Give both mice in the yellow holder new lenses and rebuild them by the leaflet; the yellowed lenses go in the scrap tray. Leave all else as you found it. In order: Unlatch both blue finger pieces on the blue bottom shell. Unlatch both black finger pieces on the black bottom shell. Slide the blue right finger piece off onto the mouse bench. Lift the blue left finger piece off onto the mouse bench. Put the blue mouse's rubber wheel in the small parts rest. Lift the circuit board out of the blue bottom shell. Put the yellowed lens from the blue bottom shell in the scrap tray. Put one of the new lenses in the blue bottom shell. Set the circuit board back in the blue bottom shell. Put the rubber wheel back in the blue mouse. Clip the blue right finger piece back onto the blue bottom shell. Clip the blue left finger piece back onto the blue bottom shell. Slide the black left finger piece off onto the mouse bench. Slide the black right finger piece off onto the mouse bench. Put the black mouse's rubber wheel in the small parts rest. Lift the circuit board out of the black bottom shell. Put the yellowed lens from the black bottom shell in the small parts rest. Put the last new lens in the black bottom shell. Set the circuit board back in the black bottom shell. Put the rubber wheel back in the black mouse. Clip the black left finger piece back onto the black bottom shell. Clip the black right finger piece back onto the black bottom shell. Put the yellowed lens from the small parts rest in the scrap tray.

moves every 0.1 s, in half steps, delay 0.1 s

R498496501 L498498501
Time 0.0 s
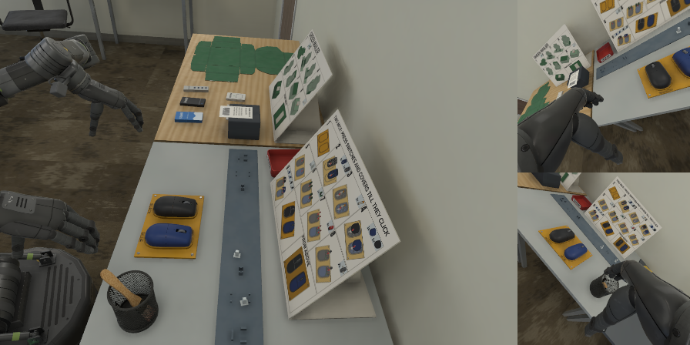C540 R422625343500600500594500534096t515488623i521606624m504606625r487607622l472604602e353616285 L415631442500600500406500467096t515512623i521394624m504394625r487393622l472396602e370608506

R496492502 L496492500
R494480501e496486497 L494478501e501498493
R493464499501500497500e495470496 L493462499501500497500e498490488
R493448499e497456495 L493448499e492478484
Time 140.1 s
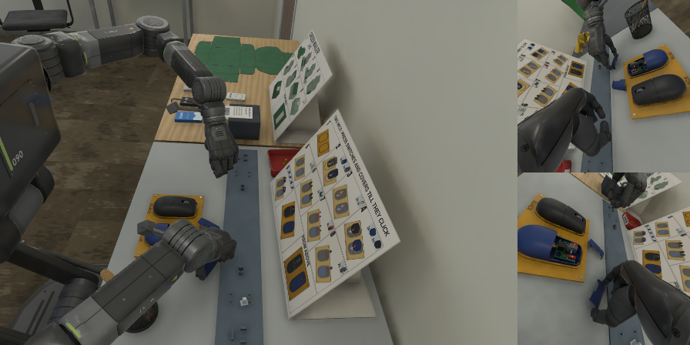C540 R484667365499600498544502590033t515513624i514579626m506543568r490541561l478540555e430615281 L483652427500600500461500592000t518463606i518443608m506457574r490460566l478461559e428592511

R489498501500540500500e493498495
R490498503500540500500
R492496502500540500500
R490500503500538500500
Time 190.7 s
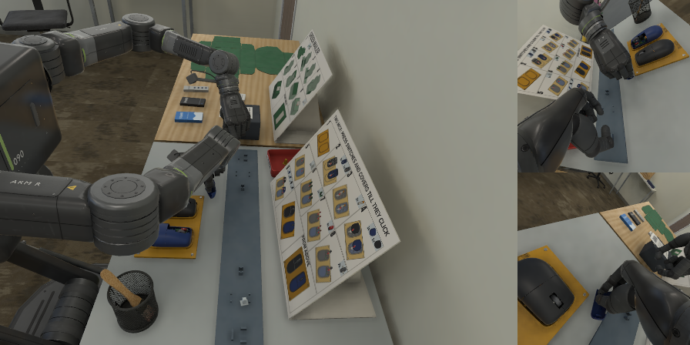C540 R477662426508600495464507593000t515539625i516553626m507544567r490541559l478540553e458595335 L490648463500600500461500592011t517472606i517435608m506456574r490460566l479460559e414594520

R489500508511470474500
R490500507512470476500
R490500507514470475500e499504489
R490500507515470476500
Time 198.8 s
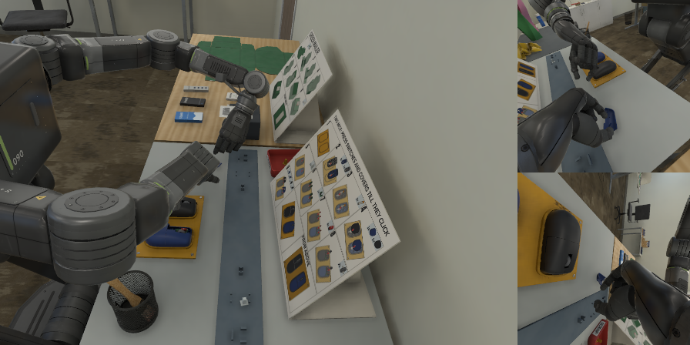C540 R479652423547578542428507569011t515528624i515565625m506544575r490540566l479539560e456585318 L480655460459590513519494598011t515471625i516436626m506456574r490460566l479460559e436599502

R516478469487536518500 L485510492502530521500t500497500r500500501
R516480469487536518500 L487512493501526520500t500497499i500502499
R516484469490534519500 L490520494502516512500t501481494i503517493m500500498r500500497l500499498
R516484469491534523500 L494526497501508506500t500499500i500501500m500499500r500500499l500500499
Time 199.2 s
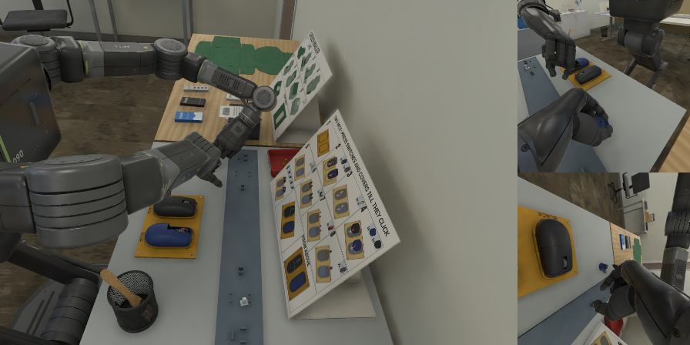C540 R483648415544587521448505585011t515528624i515565625m506544575r490540566l479539560e454569320 L477658459450583523539498592000t516462622i517447623m507457574r490460566l479461559e443603491

R517486468494534523500 L495518498501502502500t501495499i501505499m500500499r500500499l500500499e506504490
R517488468494536523500 Lt500506502i499492502m500500501r500500502l500500501
R519490467493534522500e495488496 Lt499505502r500500501
R518490466495534521500e497498490 Li499493502
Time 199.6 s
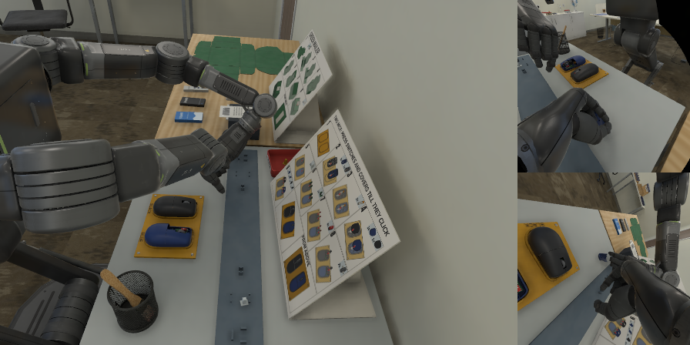C540 R487647409532594508469503595011t515528624i515565625m506544575r490540566l479539560e452564320 L477661460449583524539498592000t515464624i516442625m507457574r490460566l478461559e444603490

R518492466498534522500e498506483
R518494466499534523500e497506481
R520494465501534524500e499512480
R520498465503534523500e500518478
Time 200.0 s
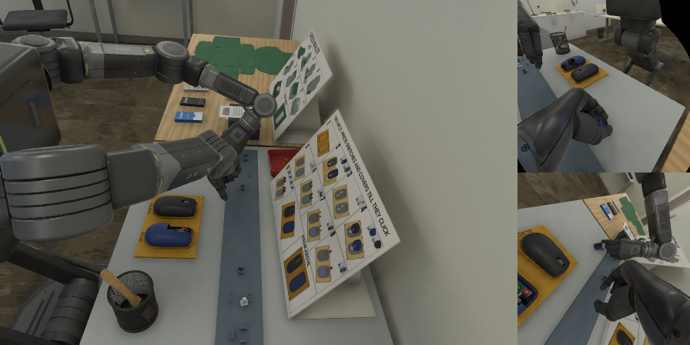C540 R490646403520598501489501599011t515528624i515565625m506544575r490540566l479539560e452565317 L477661459449583524539498592004t515467625i516440626m507457574r490460566l478461559e444603490

R519500463503534523500e497514477
R518500466502534521500e497514477
R514498470502528517500e500518479
R511498478502520512500
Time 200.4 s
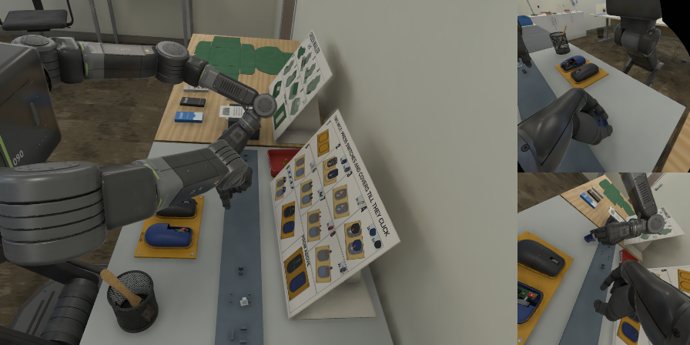C540 R494646396504600500512499599011t515528624i515565625m506544575r490540566l479539560e451568313 L477661459449583524539498592004t515467625i516440626m507457574r490460566l478461559e444603490

R505498488502510508500
hold
R497498499
hold
hold
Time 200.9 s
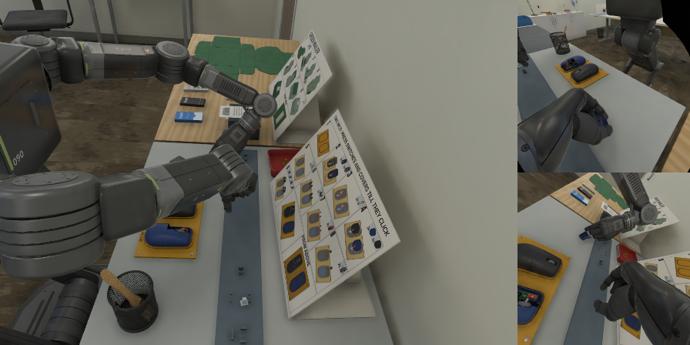C540 R494646394500600501518499598011t515528624i515565625m506544575r490540566l479539560e451570310 L477661459449583524539498592004t515467625i516440626m507457574r490460566l478461559e444603490

L498506496501504497500
L498514496500508496500
L498516496
L497514499499504498500
L497512499
